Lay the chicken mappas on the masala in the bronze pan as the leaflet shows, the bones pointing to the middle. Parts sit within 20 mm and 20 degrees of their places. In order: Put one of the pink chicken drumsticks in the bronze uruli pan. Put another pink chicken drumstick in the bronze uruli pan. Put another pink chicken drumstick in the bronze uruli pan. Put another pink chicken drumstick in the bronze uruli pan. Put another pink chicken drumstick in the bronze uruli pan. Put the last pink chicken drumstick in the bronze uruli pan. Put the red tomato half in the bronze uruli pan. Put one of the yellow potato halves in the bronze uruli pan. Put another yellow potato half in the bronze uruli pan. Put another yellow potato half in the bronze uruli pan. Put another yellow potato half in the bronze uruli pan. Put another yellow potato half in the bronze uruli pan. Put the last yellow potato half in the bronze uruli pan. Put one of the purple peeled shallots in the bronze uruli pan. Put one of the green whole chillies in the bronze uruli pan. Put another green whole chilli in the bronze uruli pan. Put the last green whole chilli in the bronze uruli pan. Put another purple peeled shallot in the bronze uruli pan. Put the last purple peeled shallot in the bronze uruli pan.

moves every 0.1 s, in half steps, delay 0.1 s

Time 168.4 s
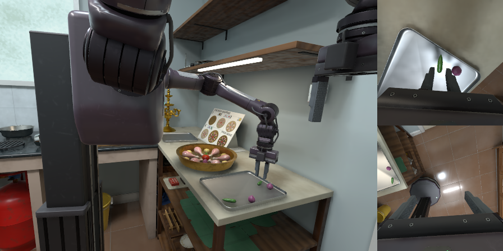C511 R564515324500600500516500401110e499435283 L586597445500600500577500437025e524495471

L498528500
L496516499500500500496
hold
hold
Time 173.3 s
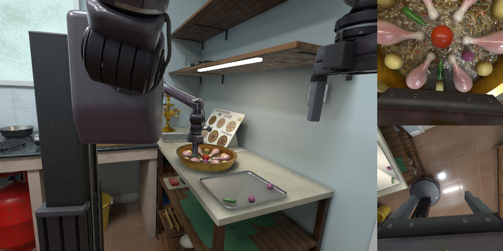C511 R563515324500600500516500401110e500435283 L514597504500600500537500407013e449493512

L497510497
hold
hold
hold
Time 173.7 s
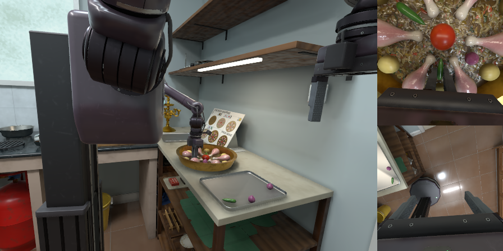C511 R563515324500600500516500401110e499435283 L514601504500600500537500407020e451493512

hold
hold
hold
hold
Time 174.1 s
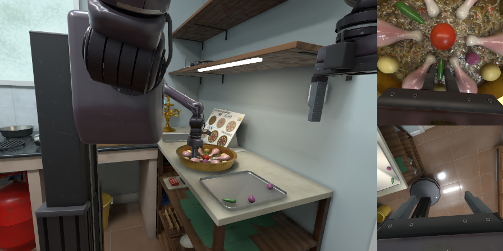C511 R563515324500600500516500401110e500435283 L514601504500600500537500407021e451493512

hold
L500498498
L502496498
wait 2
L499498496
hold
